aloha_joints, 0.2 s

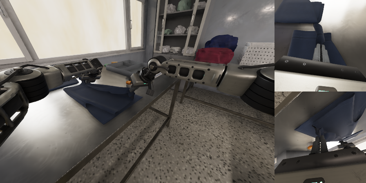R joints 100 8 -95 69 -80 50 -160, 563 121 80, 31 57 -76, -71 67 21, 4. L joints 97 34 -104 47 -127 77 67, 662 472 60, 34 67 -66, 78 -59 -20, 3. Torso joints 228. Base. Head 10 30. Camera 129 16 326, 85 15 -50, 17 -98 0
[1.700, 0.592, -1.823, 0.821, -2.216, 1.340, 1.172, 0.03, 1.747, 0.133, -1.652, 1.213, -1.393, 0.870, -2.797, 0.04, 0.228, 0.000, 0.000, 0.000, 0.175, 0.525]

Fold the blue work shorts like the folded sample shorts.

[1.674, 0.571, -1.817, 0.780, -2.223, 1.301, 1.202, 0.01, 1.722, 0.138, -1.670, 1.201, -1.416, 0.840, -2.765, 0.01, 0.228, 0.000, 0.000, 0.000, 0.176, 0.524]
